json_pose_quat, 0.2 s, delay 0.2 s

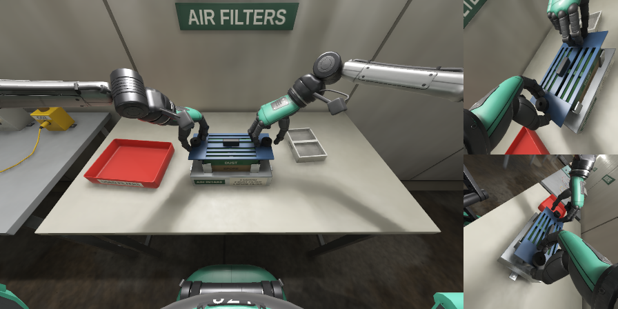R 478 -108 942, 0 0 -100, -6 100 0, 42, tips 15 18 125, 23 75 125, 6 75 125, -10 41 64, -22 39 59. L 478 108 942, 0 1 -100, -85 52 1, 42, tips 15 -18 124, 24 -75 125, 6 -75 125, -9 -39 64, -22 -39 58. Base. Head 0 41. Camera 145 0 1273, 65 0 -76, 0 -100 0
{"right": {"position": [0.478, -0.108, 0.942], "rotation": [0.002, 0.028, -1.000, 0.002], "gripper": 0.042, "thumb": [0.015, 0.018, 0.125], "index": [0.023, 0.075, 0.125], "middle": [0.006, 0.075, 0.125], "ring": [-0.010, 0.041, 0.064], "little": [-0.022, 0.039, 0.059]}, "left": {"position": [0.478, 0.108, 0.942], "rotation": [0.003, -0.488, 0.873, 0.005], "gripper": 0.042, "thumb": [0.015, -0.018, 0.124], "index": [0.024, -0.075, 0.125], "middle": [0.006, -0.075, 0.125], "ring": [-0.009, -0.039, 0.064], "little": [-0.022, -0.039, 0.058]}, "base": [0.000, 0.000, 0.000], "head": [-0.003, 0.723]}

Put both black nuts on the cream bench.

{"right": {"position": [0.478, -0.108, 0.943], "rotation": [-0.001, -0.285, -0.959, 0.001], "ring": [-0.010, 0.040, 0.066]}, "left": {"position": [0.477, 0.108, 0.943], "rotation": [0.000, -0.185, 0.983, 0.002], "index": [0.024, -0.074, 0.125], "ring": [-0.009, -0.040, 0.065], "little": [-0.021, -0.039, 0.059]}}
